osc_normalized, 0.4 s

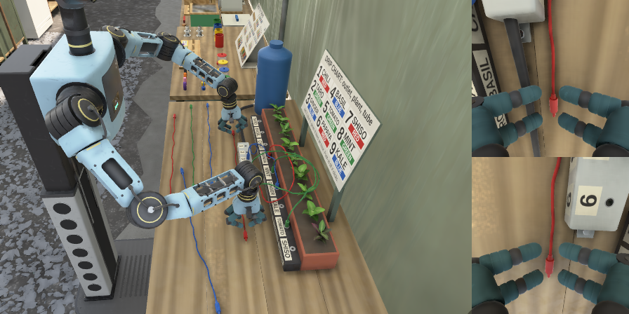R 504 -218 27, 0 2 -100, 100 6 0, 17, tips 19 -16 109, 19 16 109, -19 16 109, -19 -16 109. L 515 302 29, 15 -2 -99, -99 5 -15, 17, tips 19 16 109, 19 -17 109, -19 -17 109, -19 17 109. Base. Camera 376 -958 926, 9 77 -63, 100 -9 3

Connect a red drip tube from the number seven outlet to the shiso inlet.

[0.001, -0.028, -0.181, -0.001, 0.003, -0.087, 0.70, 0.000, 0.000, 0.000, 0.000, 0.000, 0.000, 0.000, 0.000, 0.000, 0.000, 0.000, 0.000, 0.005, -0.007, -0.178, -0.010, -0.020, 0.044, 0.69, 0.000, 0.000, 0.000, 0.000, 0.000, 0.000, 0.000, 0.000, 0.000, 0.000, 0.000, 0.000, 0.000, 0.000, 0.000]
